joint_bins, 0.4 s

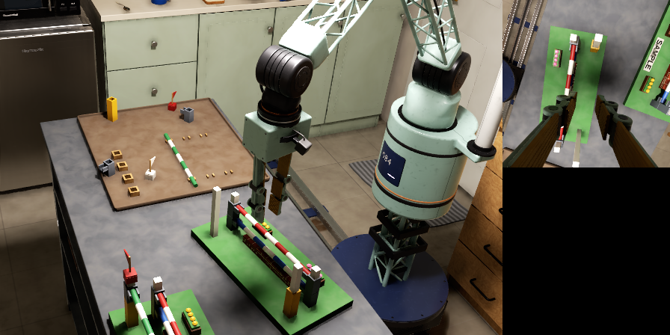R joints -26 40 78 0 61 -78, 829 397 248, 0 0 -100, 97 24 0, 38. Torso joints 155. Base. Camera 1380 1344 1122, -38 -72 -58, -91 41 9

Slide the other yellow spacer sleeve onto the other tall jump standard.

149 122 143 128 119 100 55 128 128 128 128
